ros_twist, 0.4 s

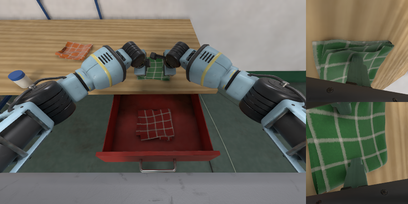R 736 -61 819, 58 17 -80, 81 2 59, 0. L 736 43 819, 57 -15 -80, 81 -1 58, 0. Base. Head 0 55. Camera 193 -1 1276, 58 0 -82, 0 -100 0

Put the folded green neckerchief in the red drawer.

right_twist: {linear: {x: 0.000, y: 0.000, z: 0.000}, angular: {x: 0.00, y: 0.00, z: 0.00}}
right_gripper: {position: 0.000}
left_twist: {linear: {x: 0.000, y: 0.000, z: 0.000}, angular: {x: 0.00, y: 0.00, z: 0.00}}
left_gripper: {position: 0.000}
cmd_vel: {linear: {x: -0.138, y: -0.022}, angular: {z: 0.000}}
head: {pan: 0.00, tilt: 0.00}
